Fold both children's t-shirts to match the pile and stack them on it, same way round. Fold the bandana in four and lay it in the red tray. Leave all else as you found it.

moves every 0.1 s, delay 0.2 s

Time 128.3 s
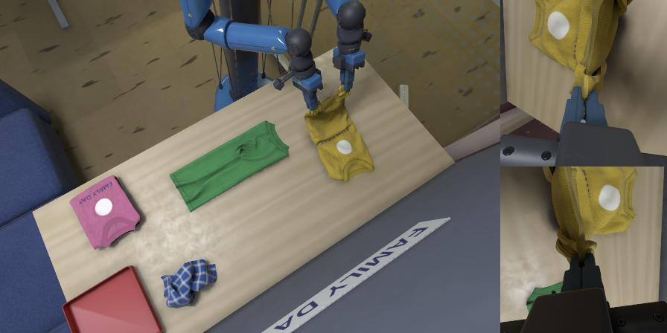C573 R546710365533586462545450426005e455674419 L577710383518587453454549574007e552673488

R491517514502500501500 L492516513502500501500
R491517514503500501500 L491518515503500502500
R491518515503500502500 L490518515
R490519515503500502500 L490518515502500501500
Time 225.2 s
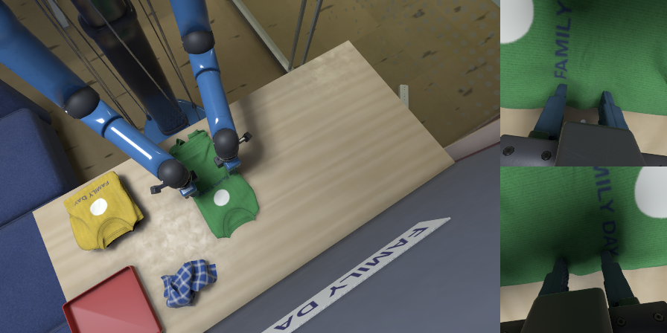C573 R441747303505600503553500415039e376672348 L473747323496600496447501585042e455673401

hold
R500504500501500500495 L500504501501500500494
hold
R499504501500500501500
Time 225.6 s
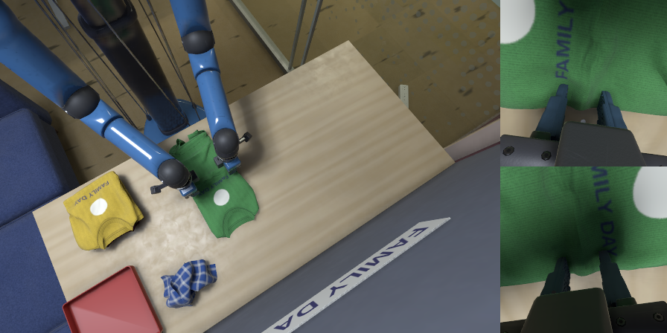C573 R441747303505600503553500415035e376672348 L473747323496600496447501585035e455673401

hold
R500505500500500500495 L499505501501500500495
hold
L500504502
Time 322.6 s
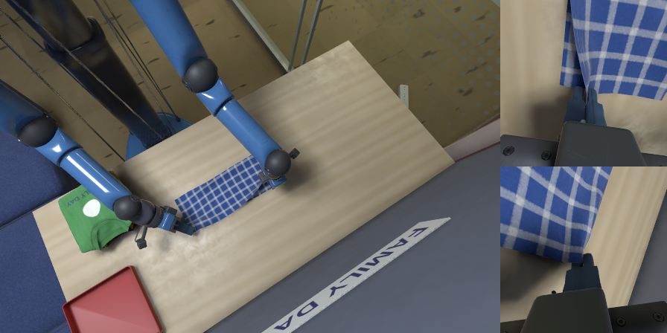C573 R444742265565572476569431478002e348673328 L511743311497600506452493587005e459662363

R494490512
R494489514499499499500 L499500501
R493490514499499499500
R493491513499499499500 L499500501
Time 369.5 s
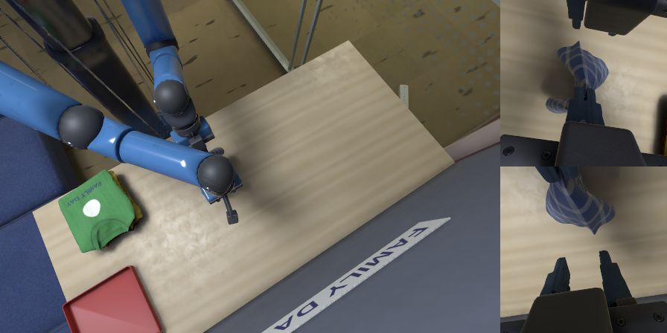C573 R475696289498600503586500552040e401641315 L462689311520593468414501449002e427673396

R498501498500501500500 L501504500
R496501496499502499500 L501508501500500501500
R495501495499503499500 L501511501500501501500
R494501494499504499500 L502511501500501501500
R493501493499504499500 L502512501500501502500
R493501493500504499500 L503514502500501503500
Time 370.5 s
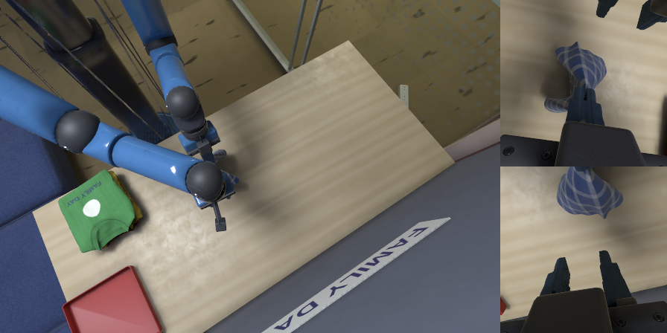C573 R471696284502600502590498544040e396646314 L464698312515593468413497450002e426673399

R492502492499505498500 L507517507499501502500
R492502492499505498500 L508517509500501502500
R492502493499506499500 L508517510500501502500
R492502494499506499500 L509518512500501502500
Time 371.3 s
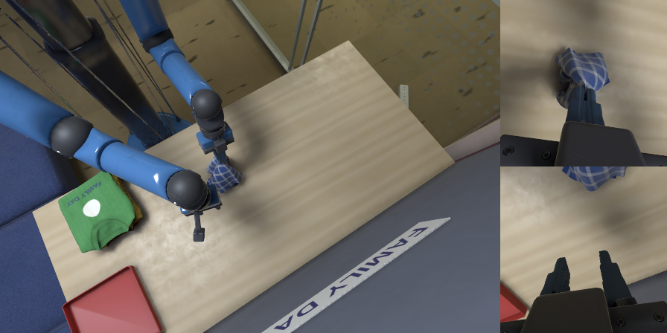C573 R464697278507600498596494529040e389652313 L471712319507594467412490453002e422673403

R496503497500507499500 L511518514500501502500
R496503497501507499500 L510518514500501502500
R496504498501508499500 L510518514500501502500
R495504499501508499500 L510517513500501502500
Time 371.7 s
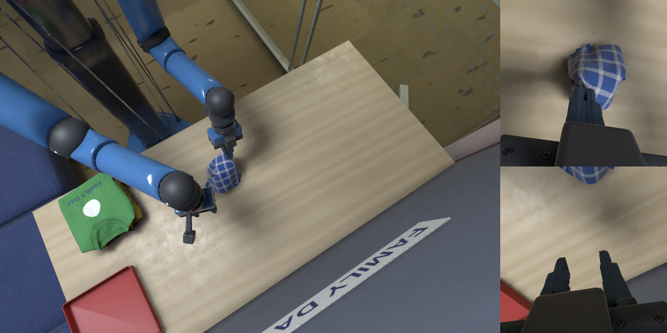C573 R462698276509600495598492519040e386654314 L476720325502594467412486455002e421673403

R495504499501508500500 L510517513500501502500
R496504499501508500500 L509517513500501502500
R496505500501508499500 L508516513500501502500
R495506500501508499500 L508515512500501502500
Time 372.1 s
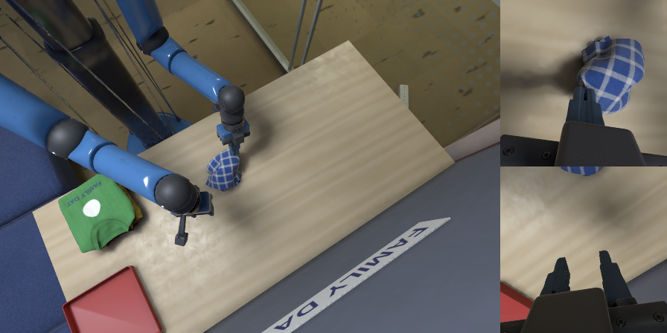C573 R460700275509599496599491507040e384655314 L480727331498594466412483456002e420673402

R495506500501508500500 L508515512500501502500
R495506501501508500500 L507514511500501502500
R495506501501508499500 L506513510500500502500
R495507502501508499500 L506512510500500502500
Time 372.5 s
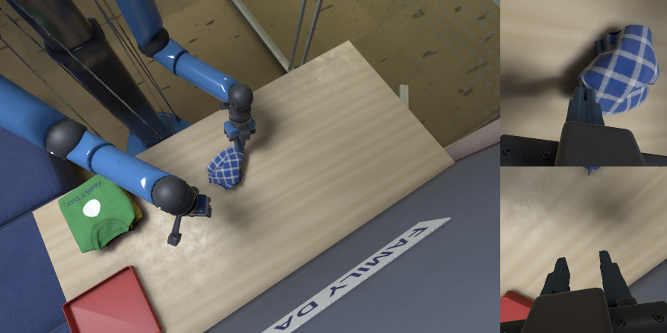C573 R458702275510599496599490495040e382657314 L484734337495594466412480458002e421673400

R495507502501508500500 L506510509
R495507502501508500500 L505508507500501501524
R495507502501508499500 L502505504
R495507503501507499500
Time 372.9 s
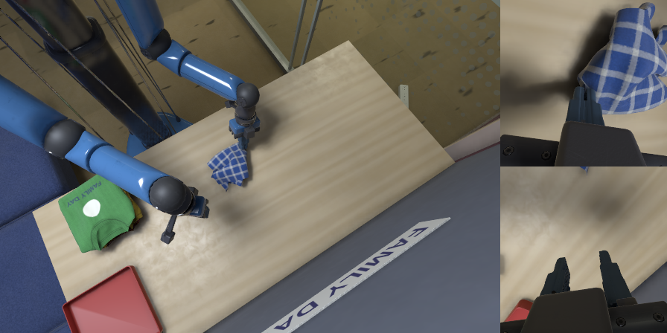C573 R456705276510599497598489482040e380659315 L487739341492594466412477458002e422673399

R495507503501507500500
R496507504501507500500 L500500500501500500511
R496508504501507499500 L502495500501502499500
R496508504500507499500 L503489500500505497503
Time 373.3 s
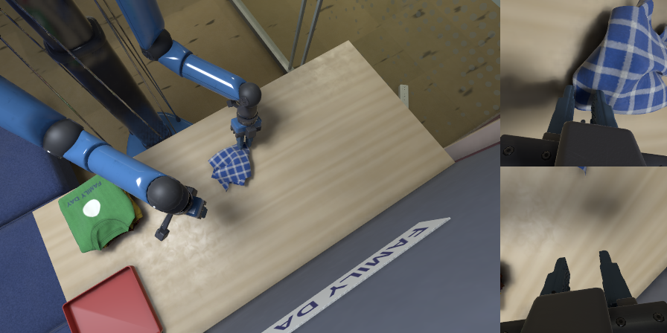C573 R454707277511599497595489471040e377660316 L488740342491594466412477459026e423673399

R496507504500506500500 L505485501500508496500
R496507504501506500500 L506482501500509496503
R496507504501506499500 L507479501500510496500
R496507504501505499500 L507478501500510495504
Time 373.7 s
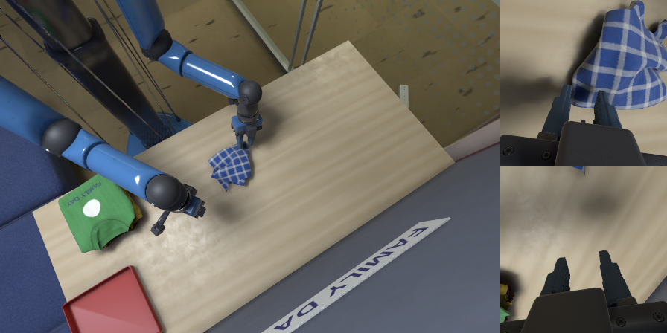C573 R452710279511599497591488461040e375662318 L489736342492594467408480465032e423673398

R497506505501505500500 L507478501500511495500
R497506505501505500500 L507478500500511495503
R497506504500505500500 L507479500500510496500
R497505504500504499500 L506481501500509496500
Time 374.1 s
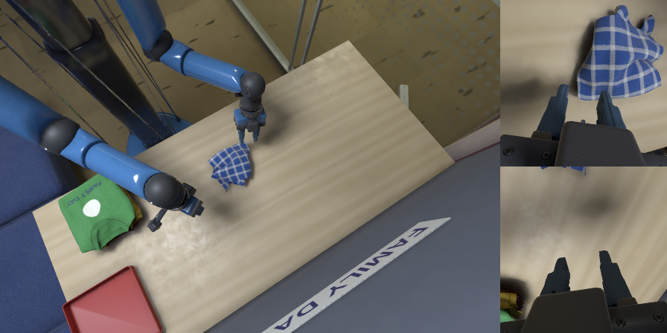C573 R450713281512599497588488454040e373663319 L492727342494595468403486478039e424673398

R498505503501504499500 L505484501500508496500
R498505503501503500500 L504487500500506497500
L502493500500504499500
L501498500500501500503
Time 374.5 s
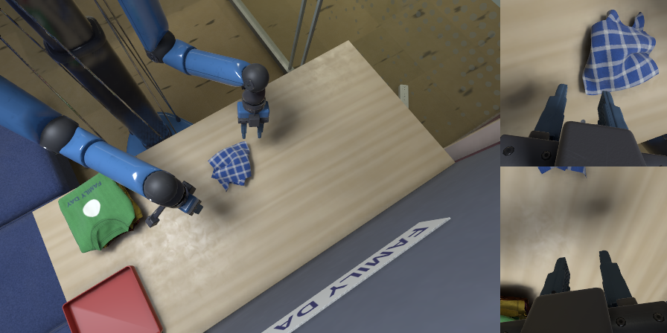C573 R449715282512599497584488447040e371664321 L495717343496595469400494494042e426673397

L500501500500500500500
hold
hold
hold
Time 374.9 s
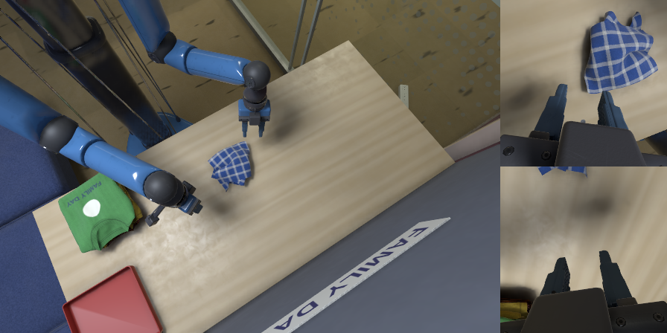C573 R449716283512599497583489446040e371664321 L495715343496595469400495497042e427673396

hold
hold
R505503504499497500500 L500500500499501500500
R510505508498494500500 L501499499498502500500
R514506510497492500500 L502499498498502500500
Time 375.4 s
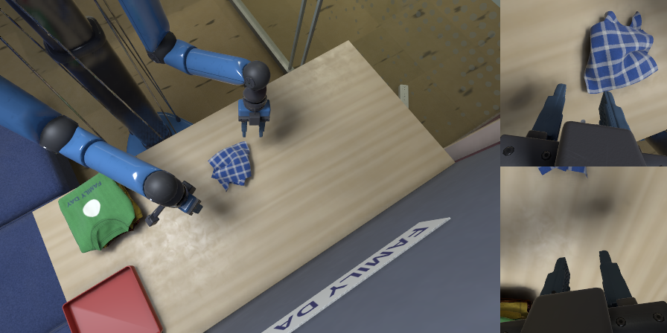C573 R449716283512599497583489446040e371664321 L495715343496595469400495498045e427673396

R516506510497491500500 L502498497498503501500
R517507511496489500500 L502498497498503501500
R517509513496488500500 L503498497498503500500
R518510513496487500500 L503498497497504500500
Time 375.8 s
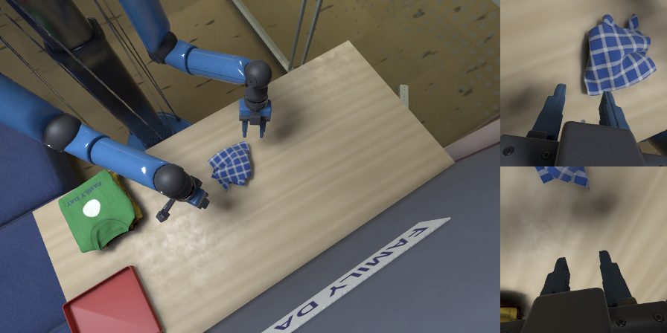C573 R454718286512599495588487455040e374663322 L496714342495594467400495501045e428673396

R518511513496486500500 L503497496497504500500
R516512513496485500500 L502497496497504500500
R516512512496485500500 L502497496497504500500
R514514511495485500500 L503497496496505501500
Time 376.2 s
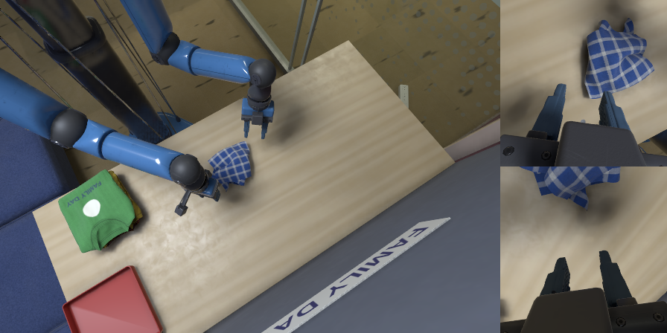C573 R462722292513599491596485476040e379661324 L497713340492593463400494507045e430673395

R512514510495484500500 L503496496496505501500
R509514508495484500500 L504496496497505500500
R507515506496486500500 L503497496497505500500
R505516506497490500500 L503497495496505500500
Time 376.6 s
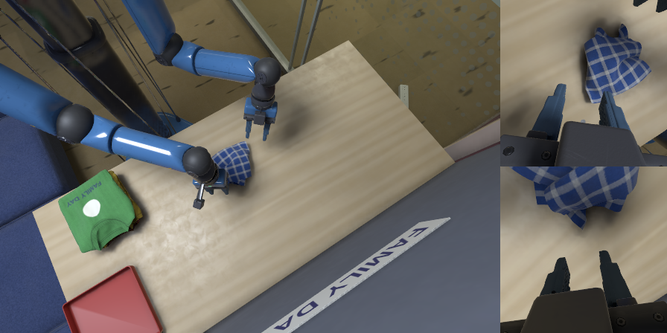C573 R469728297515598488599485501040e384659326 L498711338488590459401494514045e433673394

R504515505498494500500 L503496495496505501500
R503516504498496500500 L503496496496505501500
R502516504498497500500 L503496496496505500500
R501516504498497500500 L504496495496505500500
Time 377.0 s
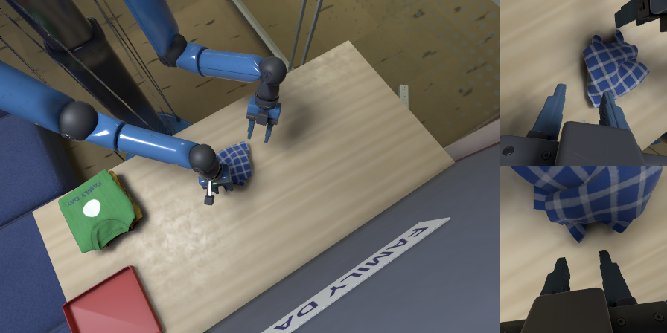C573 R471734300517598485598486517040e386657327 L500710337485588455402495521045e436673393

R501515503498497500500 L504496495496505501500
R501514502499497500500 L503497496497505501500
R500513502499497500500 L503497496497505500500
R500511502499498500500 L503497496496505500500
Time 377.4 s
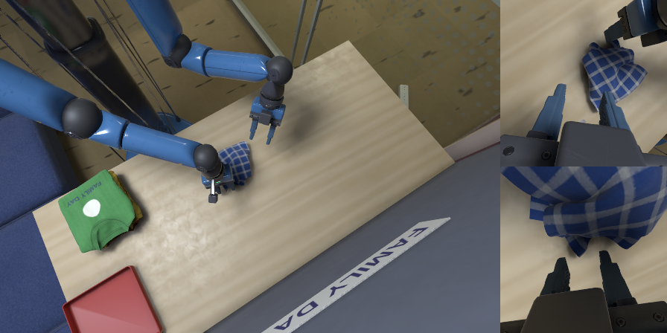C573 R472741301517597483597487523040e389655327 L502707334480585451405495530045e440672391

R499510502499499500490 L503496495496504500500
R499505501499499500500 L503496496497504500500
R499502500500499500482 L503497496497505501500
L503497496497504501500
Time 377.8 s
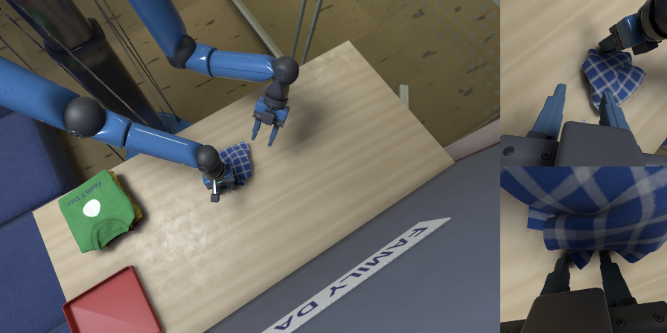C573 R472746302518597482596487526040e392653327 L503706333477582449407496537045e443672390

R500501500500500500478 L503497496497504500500
L502498497497504500500
R500500500500500500493 L502498498497503500500
R500500500500500500493 L502498497498503500500
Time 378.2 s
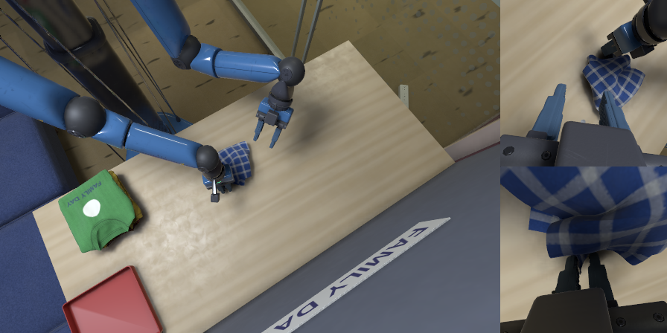C573 R472747302518597482596487527014e392653327 L504704330472580446410498544045e447671389

R500501500500500500495 L502498497498503500500
R500501500 L501498498498503500500
L501499498
L501500499499501500500
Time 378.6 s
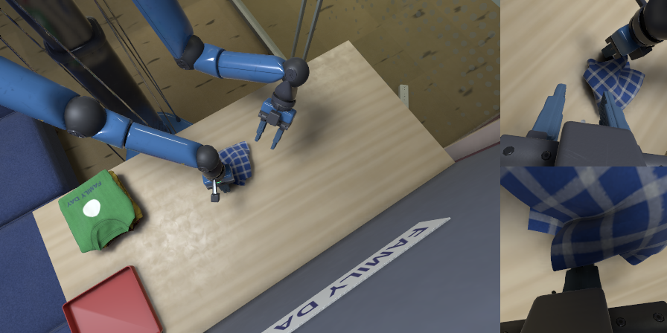C573 R472747302518597482596487527002e392653327 L505703329469577445412499548045e449670388

hold
hold
hold
R500497498
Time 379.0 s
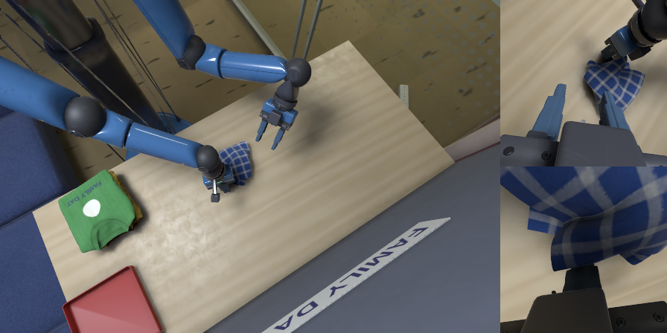C573 R472747302518597482596488527002e392653327 L506702329468577444413500550045e450670388

R500494496499500499500
R500492495499499498500
R500491495499499498500
R500490495499499498500
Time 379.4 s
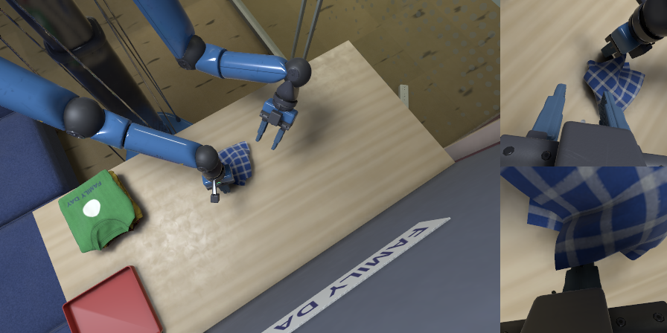C573 R472745301519596482595487527002e391654327 L506702329468577444413500550045e450670388

R499489495499499498500
R500487494499499497500
R499486494499499497500
R499486493498498497500
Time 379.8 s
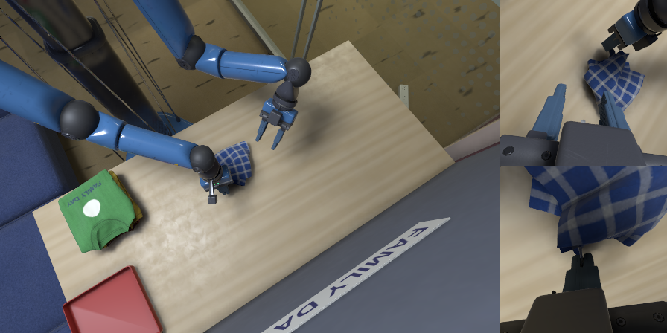C573 R472739299522596480594484529002e386657327 L506702329468577444413500550045e450670388

R499485493498498497500
R499483492499499497500
R498482492499499497500
R498480492498498495500
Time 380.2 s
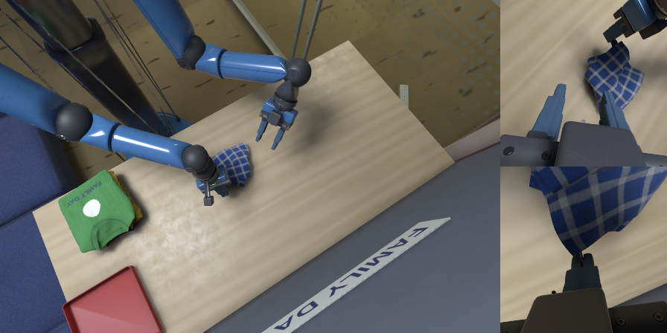C573 R472733296527594479593481531002e381661327 L506702329468577444413500550045e450670388

R497479491498498494500
R497477490499499494500
R497475490499499493500
R496474490499498493500
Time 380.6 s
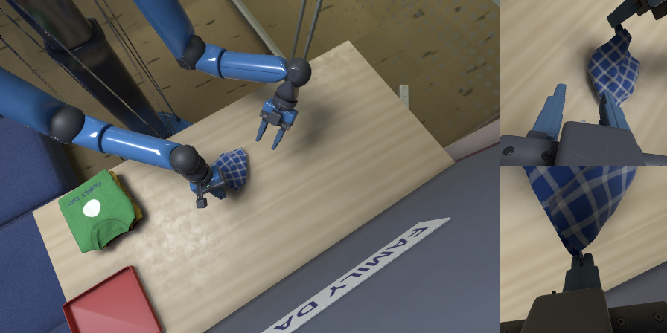C573 R471724292533592478591475534002e375664328 L506702329468577444413500550045e450670388

R496473489499498493500
R496472490499498493500
R495471489499498493500
R495470489499498492500
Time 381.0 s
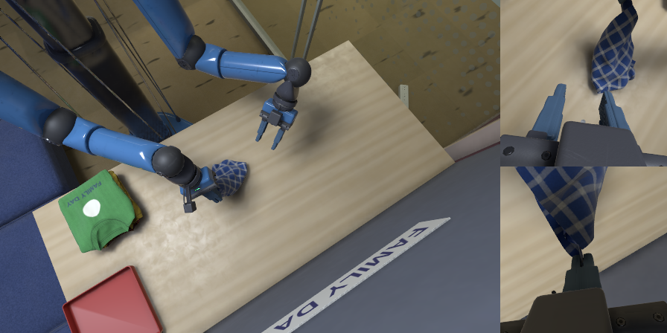C573 R469711287545587477586465537002e368667327 L506702329468577444413500550045e450670388

R495469489499499492500
R494470490499499492500
R494470490499498492500
R494470490498498493500
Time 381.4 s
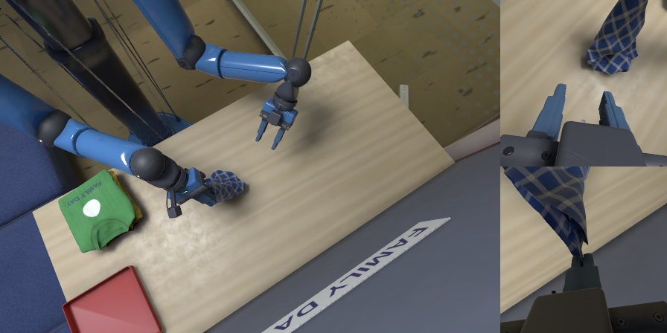C573 R467699283554581477581457539002e363668327 L506702329468577444413500550045e450670388

R494471490498498493500
R494472492499498492500
R494473493499498492500
R494474493498497493500
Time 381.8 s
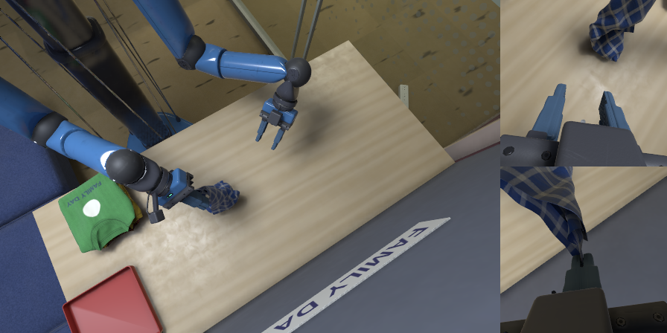C573 R464683278564573477574448543002e360669326 L506702329468577444413500550045e450670388

R495475494497496494500
R495476494497496494500
R495476494497496494500
R495477494497496495500
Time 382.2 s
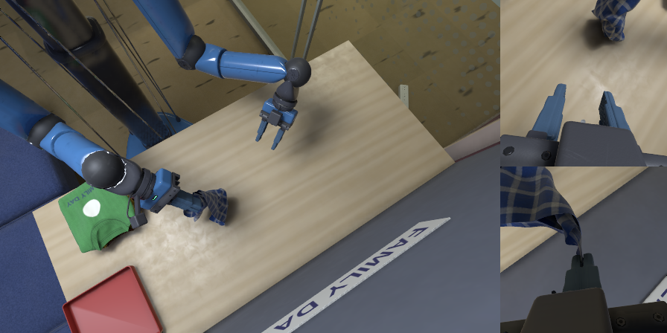C573 R461671275573565478566443549002e358670325 L506702329468577444413500550045e450670388

R495477495496496495500
R495478495497496494500
R495479495497496494500
R495480495497497495500
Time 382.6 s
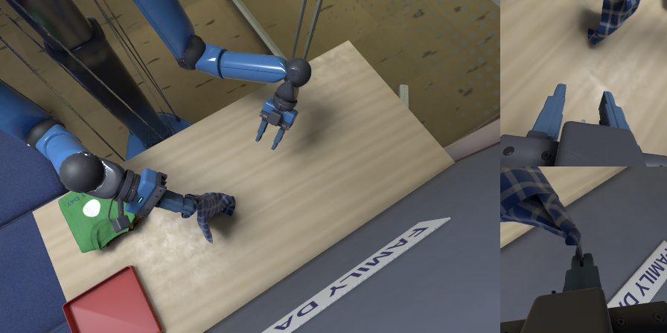C573 R459662273578559479559441555002e357670324 L506702329468577444413500550045e450670388

R496481496497497495500
R496482496497497495500
R496482497498497495500
R496484497498497496500
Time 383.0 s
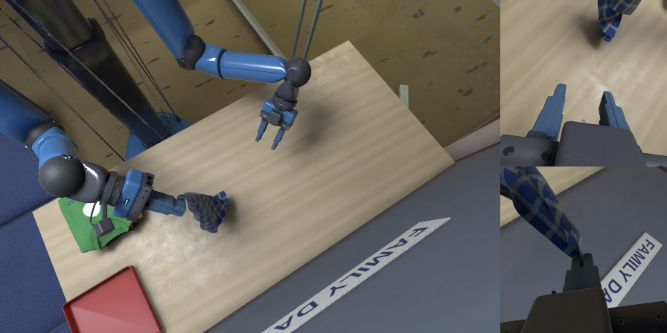C573 R457652271584550481550439561002e357669322 L506702329468577444413500550045e450670388

R496485497498497496500
R497485497497497496500
R497487497498497496500
R497488498498497496500
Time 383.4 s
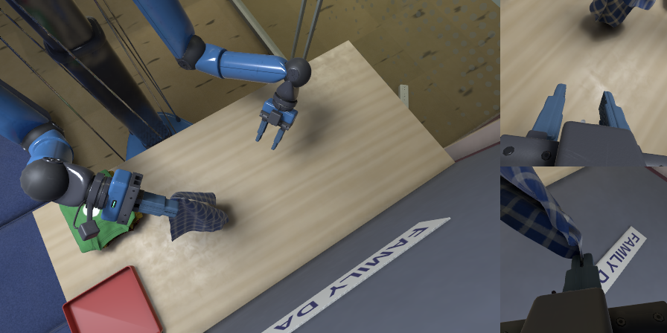C573 R455644269588544484543438565002e357669320 L506702329468577444413500550045e450670388

R497489498498498497500
R497490499498498497500
R498492499
R499496499500499499500
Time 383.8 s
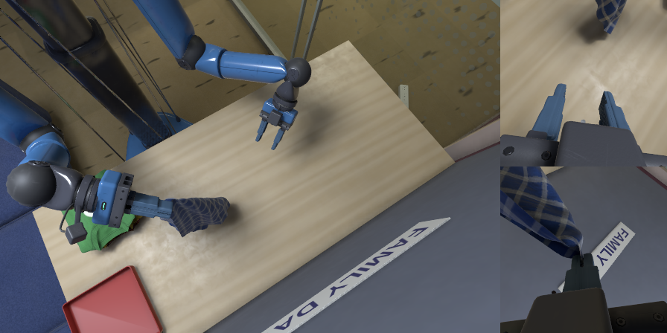C573 R454639268591539486538438569002e357669319 L506702329468577444413500550045e450670388

hold
hold
hold
hold
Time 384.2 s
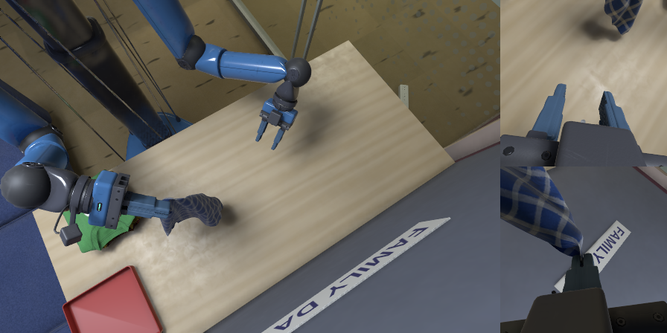C573 R454637268592538487536438570002e357668318 L506702329468577444413500550045e450670388

hold
hold
hold
hold
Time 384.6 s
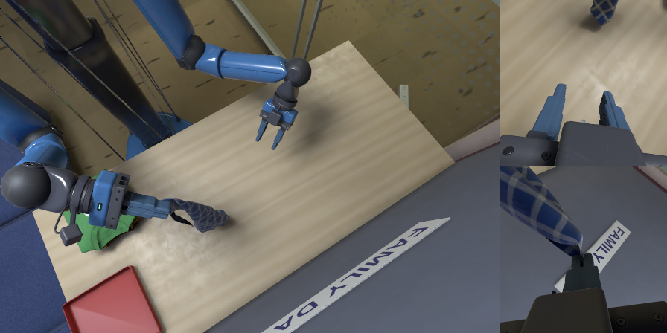C573 R454637268592538487536438569002e357668318 L506702329468577444413500550045e450670388

hold
hold
hold
hold
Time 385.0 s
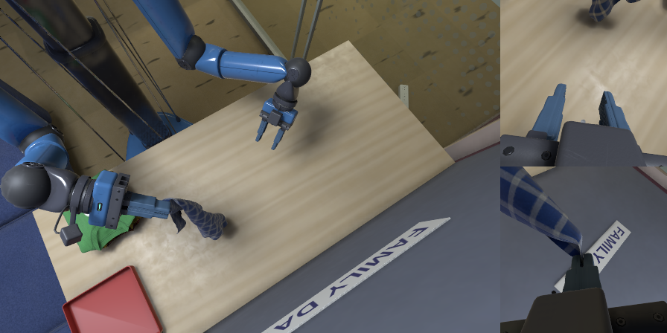C573 R454637268592538487536438569002e357668318 L506702329468577444413500550045e450670388

hold
hold
hold
hold
